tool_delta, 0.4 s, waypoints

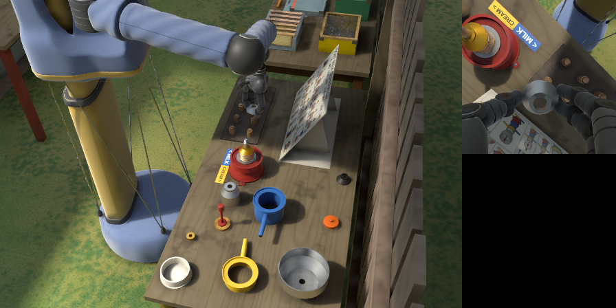R 42 1332 1603, -10 99 -5, -41 0 91, 51, tips 0 -37 176, 15 37 178, -15 36 178. Base. Camera 1507, -3 71 71, 100 4 0

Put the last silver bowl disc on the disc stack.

R596365498500507500486t500515496i500487497m500488497 B500500500
